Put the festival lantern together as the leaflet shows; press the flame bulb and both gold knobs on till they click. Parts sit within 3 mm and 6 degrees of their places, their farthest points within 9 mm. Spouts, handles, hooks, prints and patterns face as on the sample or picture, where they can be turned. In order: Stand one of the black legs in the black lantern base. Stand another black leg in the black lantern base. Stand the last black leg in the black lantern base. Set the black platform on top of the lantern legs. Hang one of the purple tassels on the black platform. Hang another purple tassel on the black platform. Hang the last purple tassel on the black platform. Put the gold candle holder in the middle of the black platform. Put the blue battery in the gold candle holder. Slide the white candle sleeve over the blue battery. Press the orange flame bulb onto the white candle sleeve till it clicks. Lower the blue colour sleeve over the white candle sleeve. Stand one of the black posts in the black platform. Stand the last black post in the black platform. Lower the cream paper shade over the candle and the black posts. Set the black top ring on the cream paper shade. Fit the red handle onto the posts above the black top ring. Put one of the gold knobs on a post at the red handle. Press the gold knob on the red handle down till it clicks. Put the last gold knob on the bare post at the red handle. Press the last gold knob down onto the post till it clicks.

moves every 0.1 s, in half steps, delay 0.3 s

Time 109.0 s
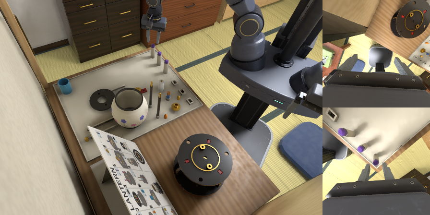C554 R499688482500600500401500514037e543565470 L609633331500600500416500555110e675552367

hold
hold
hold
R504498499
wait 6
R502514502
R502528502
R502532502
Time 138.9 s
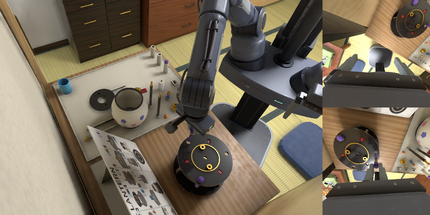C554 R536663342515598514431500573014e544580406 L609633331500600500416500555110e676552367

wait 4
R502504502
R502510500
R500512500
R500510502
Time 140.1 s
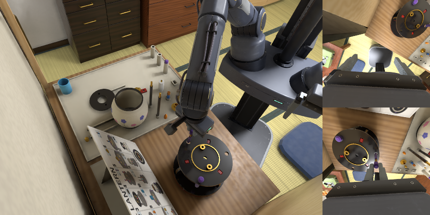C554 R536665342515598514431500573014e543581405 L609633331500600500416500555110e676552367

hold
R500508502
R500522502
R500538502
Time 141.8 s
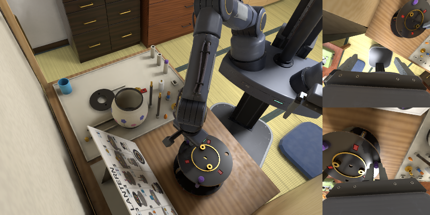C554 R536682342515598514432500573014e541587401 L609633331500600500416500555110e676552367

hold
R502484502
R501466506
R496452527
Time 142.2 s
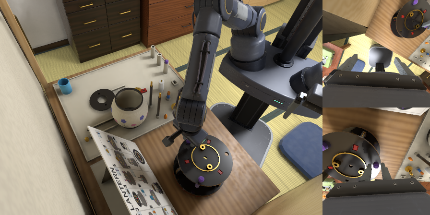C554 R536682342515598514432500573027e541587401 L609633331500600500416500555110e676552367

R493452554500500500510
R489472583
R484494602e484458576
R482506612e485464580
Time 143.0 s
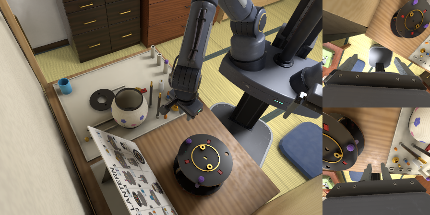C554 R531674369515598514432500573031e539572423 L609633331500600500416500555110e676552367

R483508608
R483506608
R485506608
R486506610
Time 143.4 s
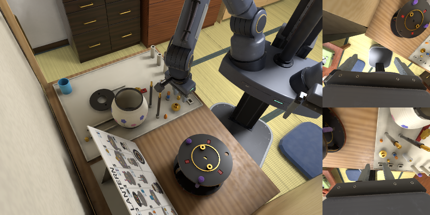C554 R527676392515598514432500574037e540566438 L609633331500600500416500555110e676552367

R484506610
R484508610
R484508610
R486506610
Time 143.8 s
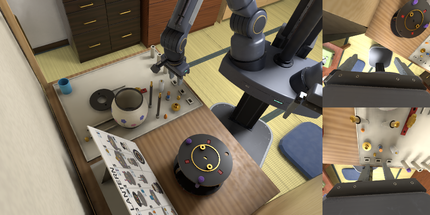C554 R524678415515598514432500574037e544562450 L609633331500600500416500555110e675552367

R484506610
R485508606
R486514602502502500500
R490524577
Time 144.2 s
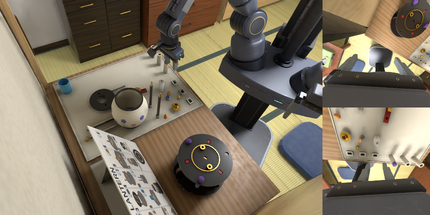C554 R521680435515598514432501574037e547560457 L609633331500600500416500555110e675552367

R494532548
R498528523500500502500
R499518508
R502508502
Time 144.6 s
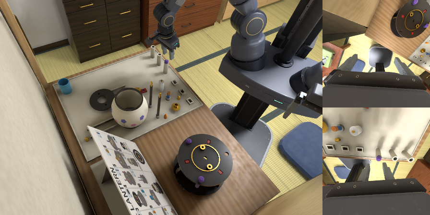C554 R517685454516598514433500574037e547561462 L609633331500600500416500555110e675552367

hold
hold
hold
hold
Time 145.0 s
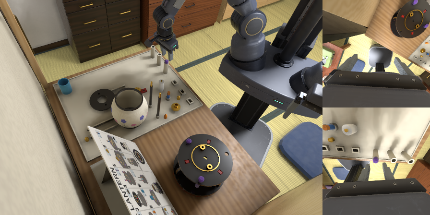C554 R517688455515598514433500574037e545562461 L609633331500600500416500555110e675552367

hold
R502498500
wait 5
R502514500
R502528500
R502532502
R502524502
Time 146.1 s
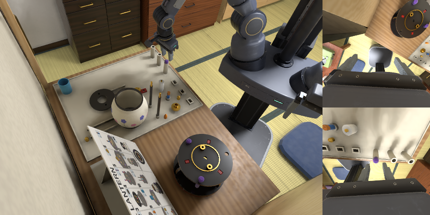C554 R517689455515598514433500574037e544563461 L609633331500600500416500555110e675552367

R502514502
hold
hold
R502498500500500500476
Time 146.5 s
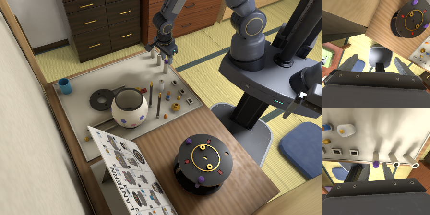C554 R517694455515598514433500574037e540566460 L609633331500600500416500555110e675552367

hold
hold
hold
hold
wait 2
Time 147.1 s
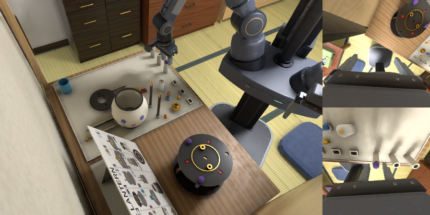C554 R517694455515598514433500574030e539566460 L609633331500600500416500555110e675552367

hold
R502482500
R502462500
R504442501
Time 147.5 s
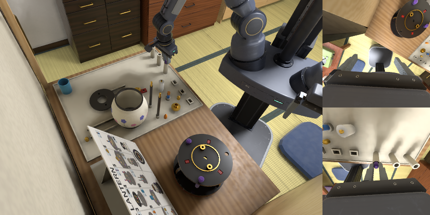C554 R517694455515598514433500574014e539566460 L609633331500600500416500555110e675552367

R504434501
R502430502
R503430495
R514434471
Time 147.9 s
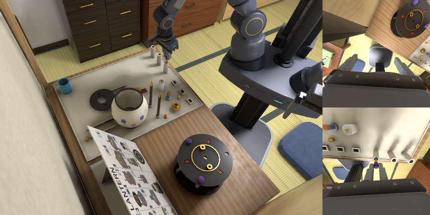C554 R517684455515598514433500574014e548560462 L609633331500600500416500555110e675552367

R525440443
R535460419
R543476402
R546488397
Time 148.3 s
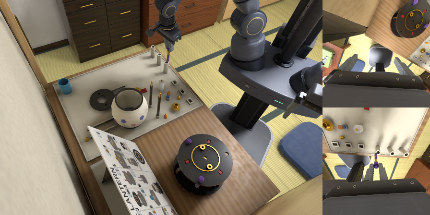C554 R520670449515598514433500574014e558555464 L609633331500600500416500555110e675552367

R547488395
R548488397
R546488397
R545488393498498500500e466514463
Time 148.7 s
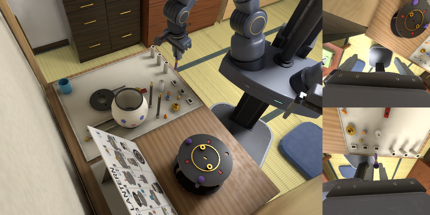C554 R529666427515598514433499574014e558555461 L609633331500600500416500555110e675552367

R544488395
R545488395
R547488395
R545488395
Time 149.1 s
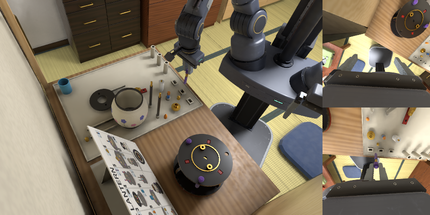C554 R538664405515598514432499574014e552557453 L609632331500600500416500555110e675551367

R544488397
R546488397
R545488395
R544488397
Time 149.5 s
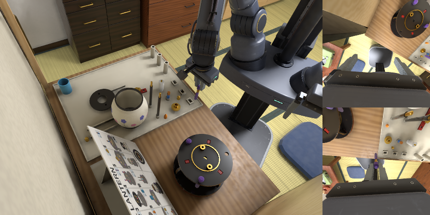C554 R546662386515598514432499574014e548560443 L609633331500600500416500555110e675551367

R546488397
R546488397500498500500
R545488395
R542490400
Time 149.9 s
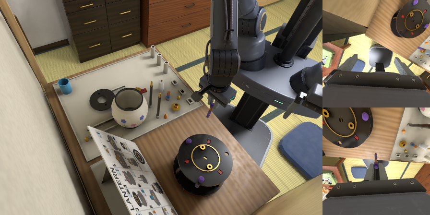C554 R557659361515598514432499574014e547566423 L609633331500600500416500555110e675551367

R541494404e519546422
R536508421
R524524447
R510524474
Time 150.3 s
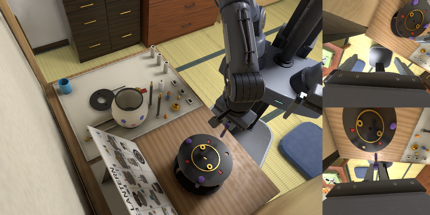C554 R566657339515598515432499573014e551574404 L609633331500600500416500555110e676551367

R503518491
R500508500
hold
hold
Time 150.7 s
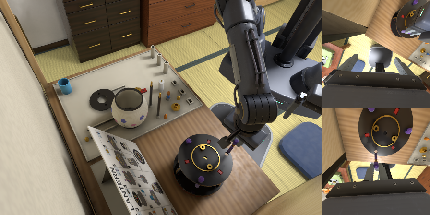C554 R569662331515598515432499573014e553580397 L609633330500600500416500555110e676552367

hold
hold
R501498504
R499500504
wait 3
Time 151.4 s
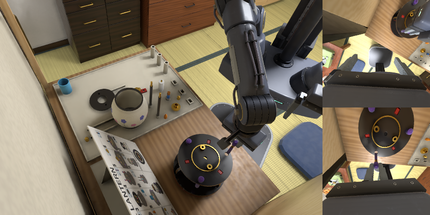C554 R569662332515598514432500573014e553580397 L609633330500600500416500555110e676552367

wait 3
R503504504
R503510504500500498500
R500512502
R500510502
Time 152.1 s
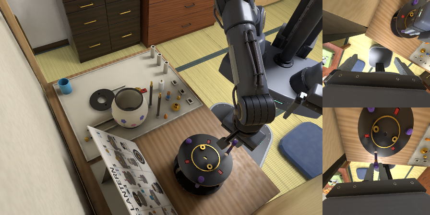C554 R569663332515598514432500573014e553580397 L609633331500600500416500555110e676552367

R500510502
R500508502
R500504502
hold
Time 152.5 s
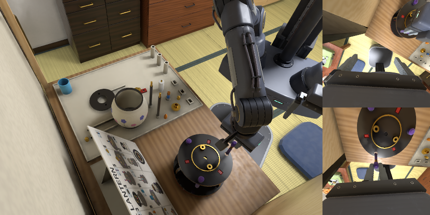C554 R569665332516598514432500573014e552581397 L609633331500600500416500555110e676552367

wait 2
R502510502
R502522502
R500538502
R500548502
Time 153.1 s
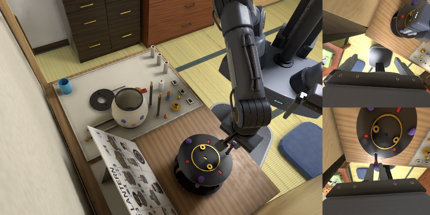C554 R569666332516598514432500573014e552581396 L609633331500600500416500555110e676552367

R500554502
R500550502
R500538502
R500524502498500500500
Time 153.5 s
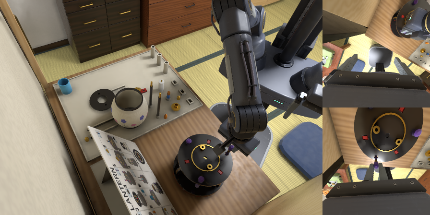C554 R569675332516598515432500573014e551585394 L609633331500600500416500555110e676552367

hold
hold
hold
R500500502500500500513
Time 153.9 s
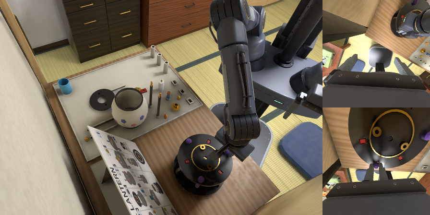C554 R569682332516598514432500573014e551588392 L609633330500600500416500555110e676552367

hold
hold
hold
hold
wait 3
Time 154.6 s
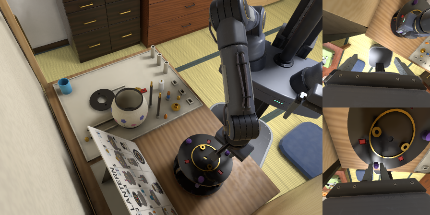C554 R569683332516598514432500573027e551588392 L609633330500600500416500555110e676552367

R500482502
R499466506
R485460529496492503500
R469466556495484505510
R452484579495480507500e468460566
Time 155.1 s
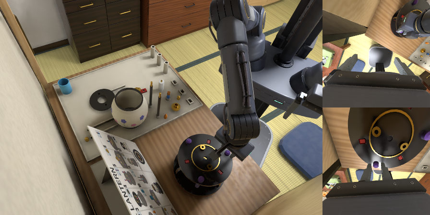C554 R569680332516598514432500573027e551587393 L609633330500600500416500555110e676552367

R446504590495482505500
R443520597495482505500
R445522596495482505500
R445524594495482505500
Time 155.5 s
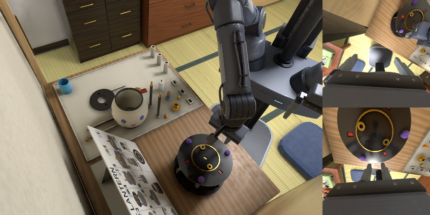C554 R560676347510599512423500564037e545578406 L609633331500600500416500555110e676552367

R444526592495484505500
R443530595495484505500
R444530592494482503500
R446530588494482503500
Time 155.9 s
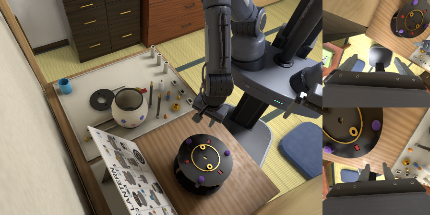C554 R549681364506599509416500555037e542573417 L609633331500600500416500555110e676552367

R446532588494482503500
R450538587494484503500e480504552
R455544581494484503500e477510542
R467548560494486503500e477518522
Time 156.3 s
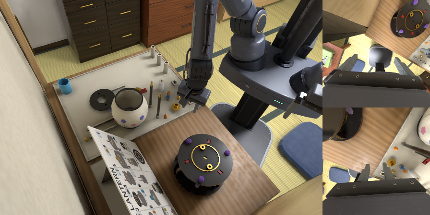C554 R536688385503600504409500542037e537570433 L609633331500600500416500555110e676552367

R483546533496488503500e478522502
R494534513498492502500
R499520504498496502500
R500508502
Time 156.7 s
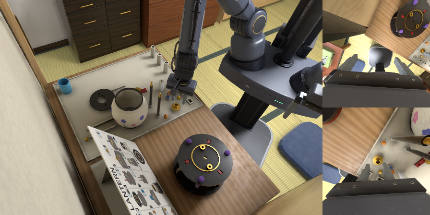C554 R529697397501600501406501533037e533572439 L609633331500600500416500555110e675552367

hold
hold
hold
hold
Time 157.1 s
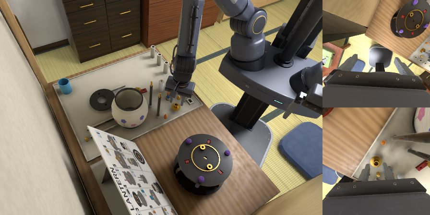C554 R528701398500600500405500531037e531575438 L609633331500600500416500555110e675552367

hold
R502498500
hold
R502498500
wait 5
R502514500
R502530500
R500534500
R502526502
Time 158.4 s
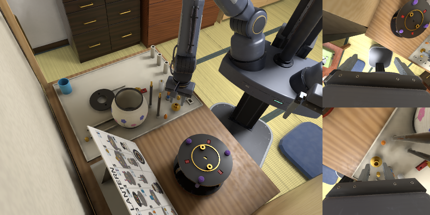C554 R528702398500600500405500531037e531576437 L609633331500600500416500555110e675552367

R502512502
hold
R500498500
R500498500500500500463
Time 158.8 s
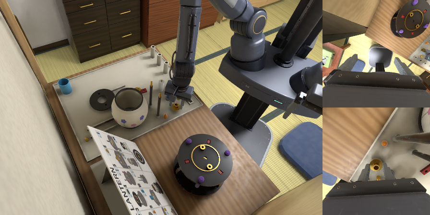C554 R528708398500600500405500531037e529579433 L609633331500600500416500555110e675552367

hold
hold
hold
hold
hold
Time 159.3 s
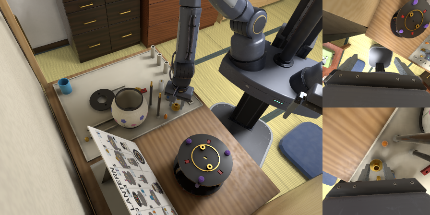C554 R528708398500600500405500531037e529579433 L609633331500600500416500555110e675552367

hold
hold
R502486502
R502472500
R505454493
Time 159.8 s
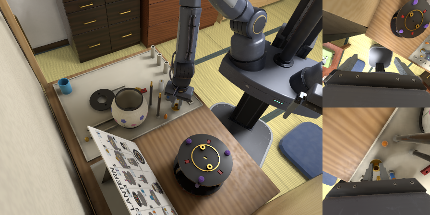C554 R528708398500600500405500531018e529579433 L609633331500600500416500555110e675552367

R509442480
R516436451
R524438423
R527442408
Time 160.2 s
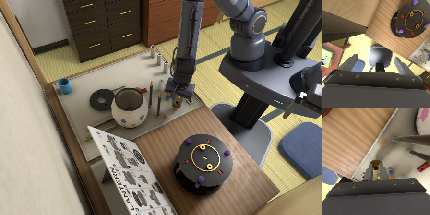C554 R529700396500600500405500531018e532574437 L609633331500600500416500555110e675552367

R530444402500498500500
R530448402
R530448400
R530452400e508514450
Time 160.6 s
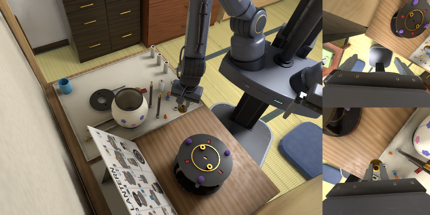C554 R533689381500600500405500531018e535572434 L609633331500600500416500555110e675552367

R529454396
R530462398
R531464394
R531472395
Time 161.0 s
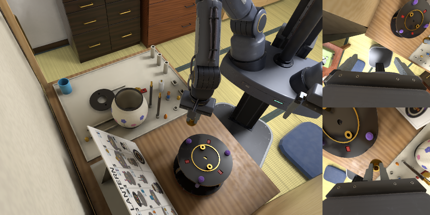C554 R539678359500600500405500530018e538573424 L609633331500600500416500555110e675552367

R532478397498498500500
R525500421
R517518444
R507524470
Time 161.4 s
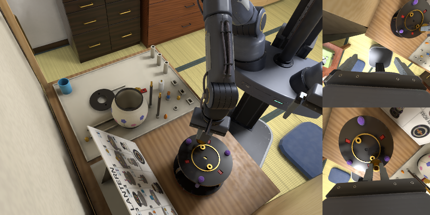C554 R546671334500600501404500529018e543580406 L609633331500600500416500555110e676552367

R502516489
R500508500
hold
hold
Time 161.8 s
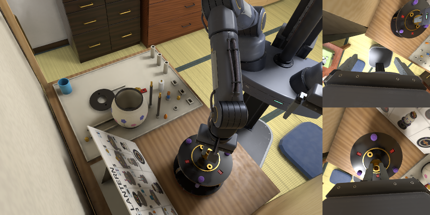C554 R549675326500600500404500529018e545585399 L609633330500600500416500555110e676552367

hold
hold
hold
R501498504
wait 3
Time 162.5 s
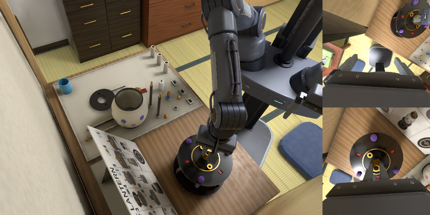C554 R549676326500600500404500529018e545586399 L609633331500600500416500555110e676552367

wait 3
R502508502
R502518502
R500520502
R500516502
hold
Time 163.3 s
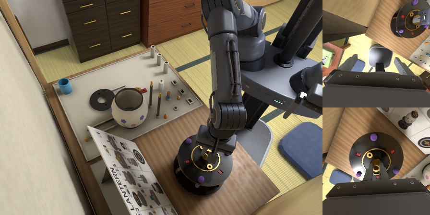C554 R549678327500600500404500529018e545586398 L609633331500600500416500555110e676552367

hold
hold
R500504502
R501508504
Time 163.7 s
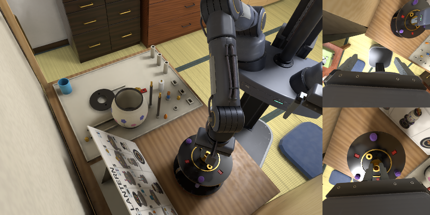C554 R549680327500600500404500529018e545587397 L609633331500600500416500555110e676552367

hold
hold
R503500504502500500510
hold
hold
